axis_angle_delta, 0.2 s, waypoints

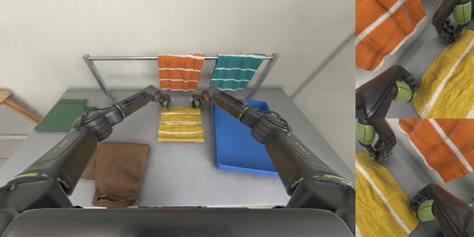R 657 -116 16, -1 1 -100, 94 34 -1, 0, tips 16 46 121, 21 55 125, 4 53 123, -13 51 122, -28 54 109. L 658 77 16, -1 1 -100, -94 35 1, 0, tips 15 -47 121, 20 -55 125, 4 -53 124, -13 -51 122, -28 -53 109. Base. Head 0 52. Camera 100 0 611, 61 0 -79, 0 -100 0

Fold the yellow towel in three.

right position: -0.1 0.1 0.7; rotation: -0.03 -1.00 0.08 0.5; gripper: 0.0; thumb: 0.1 0.9 -0.3; index: -0.1 -0.9 -0.3; middle: 0.0 -0.1 -0.1; ring: 0.0 -0.1 0.0; little: 0.0 0.0 0.0
left position: -0.1 0.0 0.6; rotation: 0.36 -0.92 -0.17 0.6; thumb: 0.0 0.4 0.3; index: 0.0 0.5 0.0; middle: 0.0 0.2 0.2; ring: 0.0 0.4 0.0; little: 0.1 0.4 0.0
base: 0.0 0.0 0.0
